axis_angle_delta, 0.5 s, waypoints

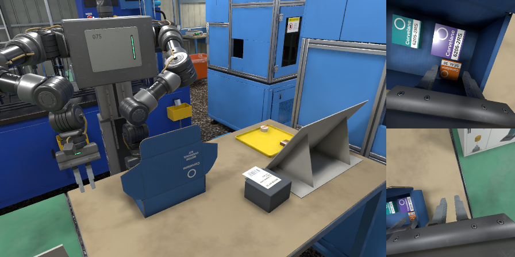R 587 -230 162, 31 2 -95, 7 -100 0, 19. L 510 -36 43, 17 2 -98, 7 -100 0, 59. Base. Camera 1286 -210 633, -81 39 -43, 45 89 -4

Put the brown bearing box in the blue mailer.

right position: 0.0 0.0 0.0
left position: 0.5 6.7 8.0; gripper: 7.0
base: 0.0 0.0 0.0
